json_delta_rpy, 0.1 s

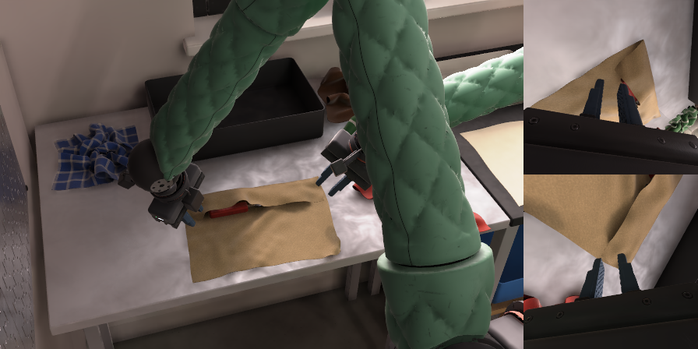R 617 299 52, 27 41 -87, 48 73 49, 22. L 556 570 55, 36 -24 -90, 76 -49 43, 22. Camera -356 519 943, 75 -7 -66, -9 -100 0

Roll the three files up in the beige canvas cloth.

{"right": {"position": {"x": -14.1, "y": 0.5, "z": 3.6}, "rotation": {"roll": -2.6, "pitch": 1.5, "yaw": 0.0}}, "left": {"position": {"x": -13.5, "y": -0.6, "z": 3.5}, "rotation": {"roll": 1.6, "pitch": 2.3, "yaw": -0.2}}}
